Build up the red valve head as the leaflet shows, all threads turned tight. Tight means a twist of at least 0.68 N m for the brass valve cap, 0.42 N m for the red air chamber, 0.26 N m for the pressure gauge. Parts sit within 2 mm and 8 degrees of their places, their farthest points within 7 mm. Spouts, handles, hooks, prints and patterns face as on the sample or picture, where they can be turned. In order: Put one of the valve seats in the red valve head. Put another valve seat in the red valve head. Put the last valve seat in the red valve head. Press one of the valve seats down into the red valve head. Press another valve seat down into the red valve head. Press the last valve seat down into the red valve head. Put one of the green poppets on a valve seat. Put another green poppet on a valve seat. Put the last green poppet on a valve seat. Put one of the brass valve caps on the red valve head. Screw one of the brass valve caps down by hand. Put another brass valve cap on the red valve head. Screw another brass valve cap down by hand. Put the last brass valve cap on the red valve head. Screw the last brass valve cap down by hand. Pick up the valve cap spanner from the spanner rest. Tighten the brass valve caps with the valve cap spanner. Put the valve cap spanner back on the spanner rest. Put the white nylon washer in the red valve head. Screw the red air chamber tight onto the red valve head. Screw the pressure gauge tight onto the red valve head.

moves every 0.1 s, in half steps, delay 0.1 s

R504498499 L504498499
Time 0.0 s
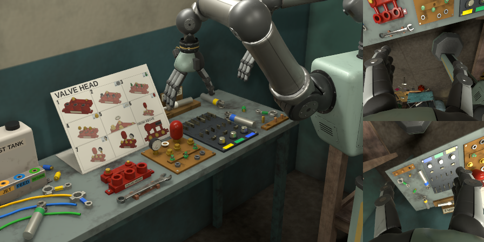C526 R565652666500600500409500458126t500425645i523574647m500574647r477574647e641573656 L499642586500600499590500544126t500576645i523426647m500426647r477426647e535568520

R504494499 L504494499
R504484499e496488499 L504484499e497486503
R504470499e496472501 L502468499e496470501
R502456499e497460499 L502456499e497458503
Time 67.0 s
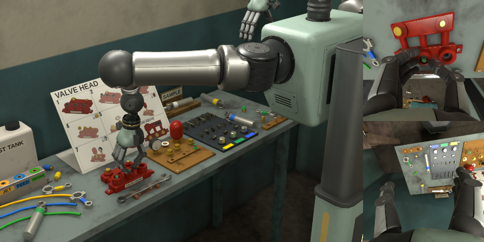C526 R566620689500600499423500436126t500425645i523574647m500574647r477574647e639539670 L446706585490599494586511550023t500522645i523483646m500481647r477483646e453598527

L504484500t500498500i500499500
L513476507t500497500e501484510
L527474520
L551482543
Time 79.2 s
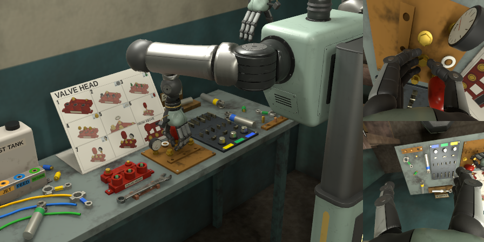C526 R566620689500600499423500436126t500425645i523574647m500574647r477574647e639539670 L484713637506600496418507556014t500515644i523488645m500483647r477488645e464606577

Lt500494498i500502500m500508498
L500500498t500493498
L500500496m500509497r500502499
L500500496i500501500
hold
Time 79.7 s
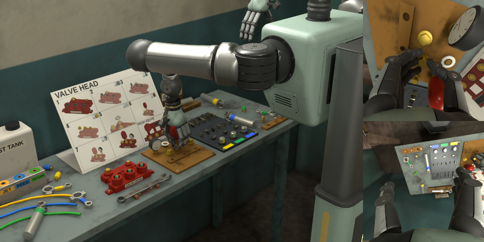C526 R567620689500600499423500436126t500425645i523574647m500574647r477574647e640539670 L483713636506600496418507556013t500514644i523490645m500483647r477490645e464606577

hold
L500492498
L500482496
L500464494500496500500
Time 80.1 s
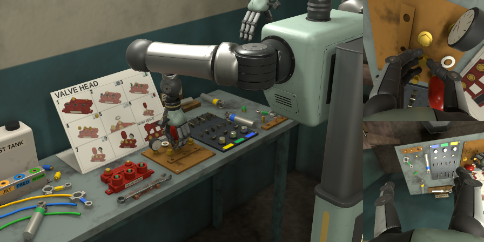C526 R566620689500600499423500436126t500425645i523574647m500574647r477574647e639539670 L483710636506600496418507556013t500514645i523490645m500483647r477491645e464605577

L493452488500486500500
L476446468500456500500
L456450441500428500500
Re494500500 L445468426502410500500e463494404
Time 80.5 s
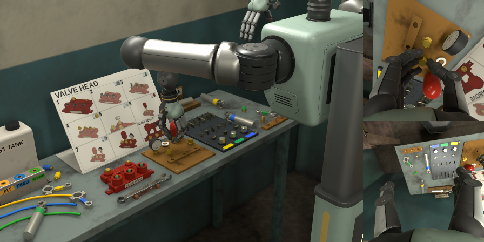C526 R567620689500600499423499436126t500425645i523574647m500574647r477574647e640539670 L478701630507600498404507529013t500514645i523490645m500483647r477491645e459601566

L440488422502402498500e467504398
L438496420500398498500e477512399
L438498422498398500500e487512405
Re494502504 L440498422498396500500e492510406
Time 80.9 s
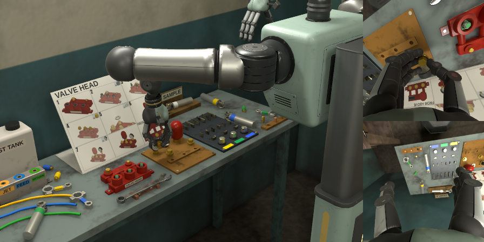C526 R566620689500600499423500436126t500425645i523574647m500574647r477574647e639539671 L465699613507600503410508457013t500514645i523490645m500483647r477491645e453603544

L440498422500398500500e497506406
L442498420500398500500e502508410
L443492424500400500500e506502419
L442498422500398500500e511506423
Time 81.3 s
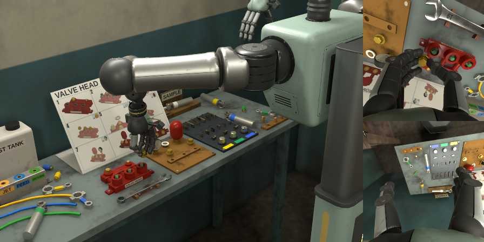C526 R566620689500600499423500436126t500425645i523574647m500574647r477574647e639540671 L452699596503600507466508406013t500514645i523490645m500483647r477491645e454604523

L443498424500398500500e511504433
L443498424500400500500e514502439
L445498430500406500500i500501500m500510497
L458506445498426500500
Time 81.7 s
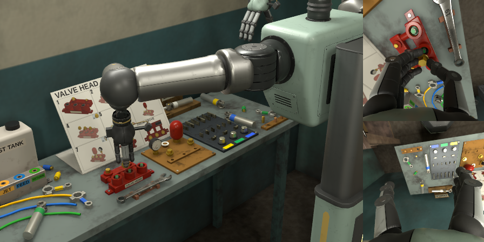C526 R566620689500600499423500436126t500425645i523574647m500574647r477574647e639539671 L440699580498600507539507408013t500514645i523490645m500483647r477491645e457604508

L475514464498454500500
L491510485500478502500
L500502496
hold
